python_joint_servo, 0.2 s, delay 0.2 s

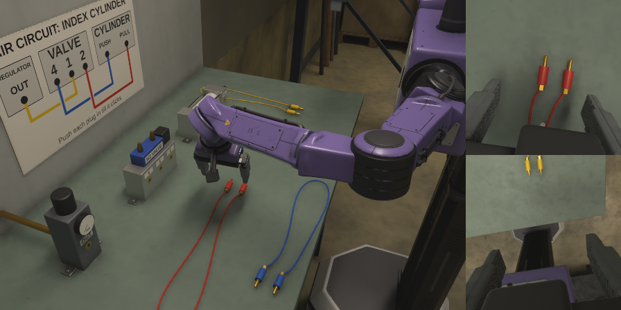R joints 170 34 54 109 9 -114 92, 336 -125 1230, 0 0 -100, 0 -100 0, 94. L joints 109 80 65 100 -40 -90 -43, 478 367 933, 3 -37 -93, -100 -8 0, 94. Torso joints 734. Base. Camera 173 1064 1529, 31 -75 -58, -92 -38 0
right.servo_j([2.961, 0.598, 0.941, 1.909, 0.161, -1.985, 1.609])
right.gripper.move(0.094)
left.servo_j([1.908, 1.390, 1.135, 1.741, -0.704, -1.567, -0.755])
left.gripper.move(0.094)
torso.move(0.734)
base.move(0.000, 0.000, 0.000)

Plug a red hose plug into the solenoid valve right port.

left.servo_j([1.881, 1.384, 1.116, 1.758, -0.752, -1.491, -0.771])
left.gripper.move(0.049)
